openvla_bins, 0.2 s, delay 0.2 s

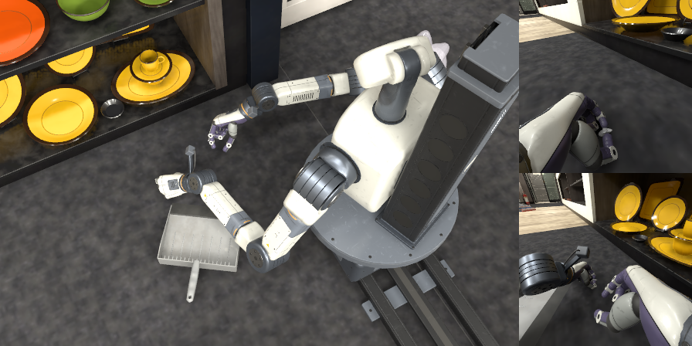R -130 -87 1876, -23 89 40, -96 -27 4, 13, tips 15 27 125, 15 66 125, 6 44 75, -10 40 66, -22 39 60. L -305 21 1964, -12 -5 99, 98 -19 11, 5, tips 18 -28 106, 19 -53 107, 7 -43 74, -10 -41 65, -21 -39 59. Base. Camera 1731, 1 -48 -88

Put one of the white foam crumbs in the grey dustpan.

128 128 128 128 128 128 33 128 128 128 128 128 128 128 128 128 128 128 128 128 128 128 128 126 122 128 128 128 1 128 127 128 129 129 128 128 128 126 128 128 126 128 128 128 128 128 128
